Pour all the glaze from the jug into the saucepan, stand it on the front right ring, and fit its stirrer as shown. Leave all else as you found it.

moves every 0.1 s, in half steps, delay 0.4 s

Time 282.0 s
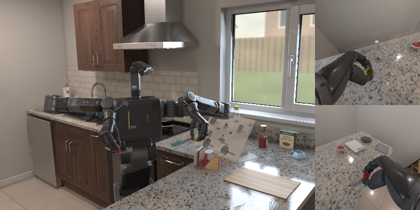C511 R452614577539591485463500407014t515530624i524557626m506561626r490543556l478542551e365570626 L548614605476591466419501558018t515473624i524440626m506438625r489457556l478458551e596597684

hold
hold
hold
hold
hold
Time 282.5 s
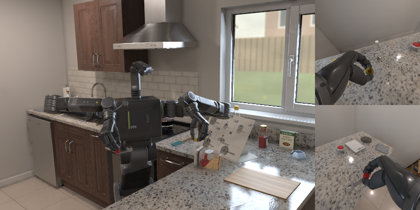C511 R452614577539591485463500407014t515530624i524557626m506561626r490543556l478542551e365570626 L548614605476591466419500558018t515473624i524440626m506438625r489457556l478458551e596597684

hold
hold
hold
hold
hold
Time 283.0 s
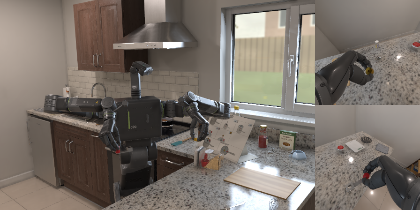C511 R452614577539591485463500407014t515530624i524557626m506561626r490543556l478542551e365570626 L548614605476591466419500558018t515473624i524440626m506438625r489457556l478458551e596597684

hold
hold
hold
hold
hold
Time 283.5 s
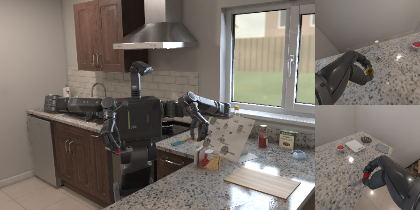C511 R452614577539591485463500407014t515530624i524557626m506561626r490543556l478542551e365570626 L548614605476591466419500558018t515473624i524440626m506438625r489457556l478458551e596597684

hold
Rt500512497
hold
hold
hold
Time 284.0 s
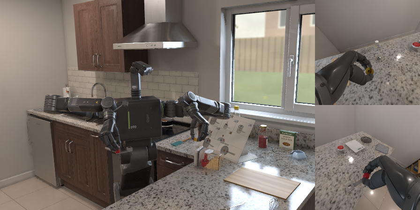C511 R452614577539591485463500407014t515530624i524557626m506561626r490543556l478542551e365570626 L548614605476591466419500558018t515473624i524440626m506438625r489457556l478458551e596597684

hold
hold
hold
hold
hold
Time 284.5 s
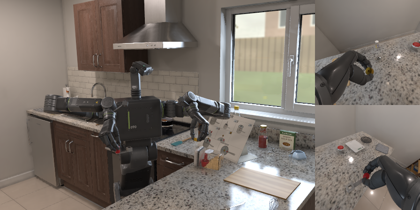C511 R452614577539591485463500407015t515530625i524557626m506561626r490543556l478542551e365570626 L548614605476591466419500558018t515473624i524440626m506438625r489457556l478458551e596597684

hold
hold
hold
hold
B500500502
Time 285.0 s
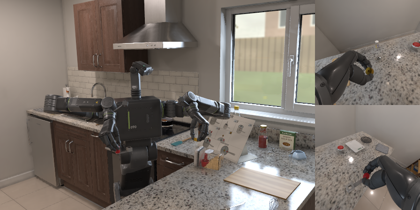C511 R452614577539591485463500407015t515530625i524557626m506561626r490543556l478542551e365570626 L548614605476591466419500558018t515473624i524440626m506438625r489457556l478458551e596597684

B500500506
B499500512
B498500519
B498500527
B498499533
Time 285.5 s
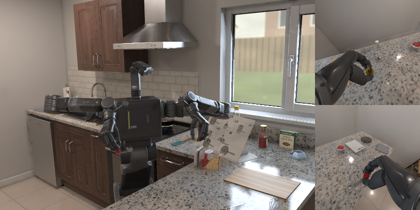C511 R452614577539591485463500407015t515530625i524557626m506561626r490543556l478542551e365570626 L548614605476591466418500558018t515473624i524440626m506438625r489457556l478458551e596597685

B497499538
Rt502513497 L500498502 B496499545
B496500551
B496499555
B496499561
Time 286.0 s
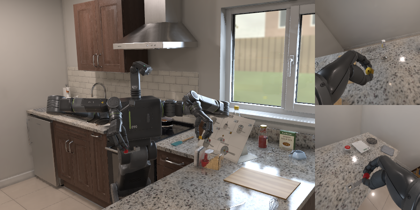C511 R463614577540591488472500404015t515530625i524557626m506561626r490543556l478542551e371570619 L556614614479591464414500550018t515473624i524440626m506438625r489457556l478458551e597597695

B496499565
B495499570
B494499574
B494499578
B494499581
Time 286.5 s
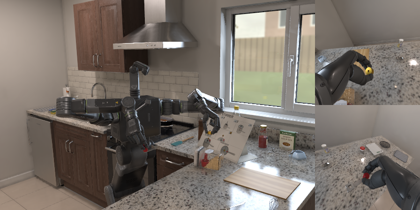C511 R487614581542591496491500400014t515530625i524557626m506561626r490543556l478542551e387570604 L571614635487591460405500532018t515473624i524440626m506438625r489457556l478458551e595597722

B494499582
B494499585
B494498586
B494498589
B494498588
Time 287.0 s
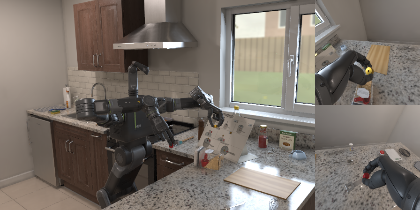C511 R518614594541591508519500402014t515530625i524557626m506561626r490543556l478542551e416570589 L584614670498591458400500505018t515473624i524440626m506438625r489457556l478458551e584597758

B493499589
B493499587
B494499587
B494498586
B494499583
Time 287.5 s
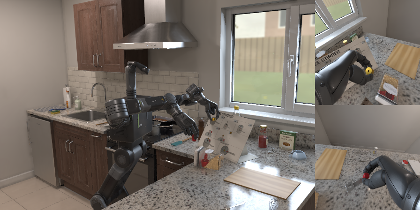C511 R549614618536591521549500413014t515530625i524557626m506561626r490543556l478542551e452570582 L587614711511591460404500473018t515473624i524440626m506438625r489457556l478458551e559597795

L498498498 B494499582
B494499578
B494499576
B495499572
Rt500513496 B495499568
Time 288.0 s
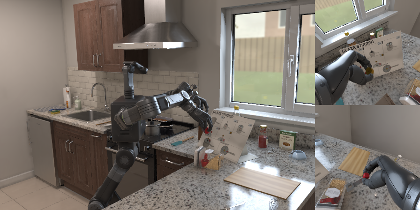C511 R569614651528591531574500432014t515530625i524557626m506561626r490543556l478542551e489570586 L577614751523591465417500445018t515473624i524440626m506438625r489457556l478458551e524597822

B496499563
B496499558
B496499553
B496499547
B497499541
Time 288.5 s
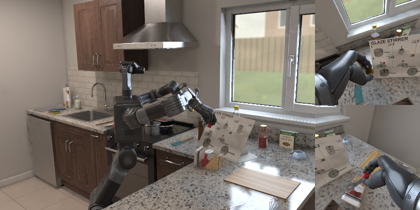C511 R578614682519591537589500454014t515530625i524557626m506561626r490543556l478542551e518570599 L559614781532591472434500425018t515473624i524440626m506438625r489457556l478458551e488597836

B498500536
B498500530
B498500523
B498500517
B499500510
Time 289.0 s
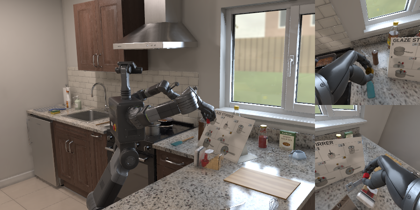C511 R579614704512591540596500471014t515530625i524557626m506561626r490543556l478542551e536570612 L543614798536591479448500414018t515473624i524440626m506438625r489457556l478458551e462597839

B500500505
B500506506
B499515512
B498526521
B498535529
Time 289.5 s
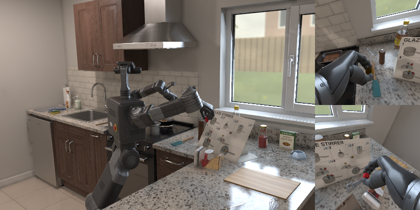C511 R578614712510591541597500477014t515530625i524557626m506561626r490543556l478542551e543570619 L536614803538591481454500411018t515473624i524440626m506438625r489457556l478458551e451597839

B497545538
B496552543
B495557547
B495560550
B494561552
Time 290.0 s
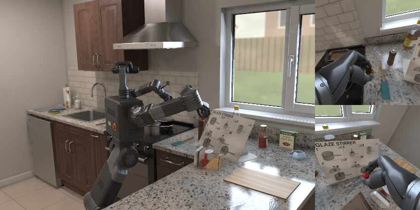C511 R572614731506591542599500484014t515530625i524557626m506561626r490543556l478542551e543570633 L524614819539591484461501408018t515473624i524440626m506438625r489457556l478458551e438598848

B494562552
B495559549
B495555546
B496550542
L502496494500500500500 B497543536
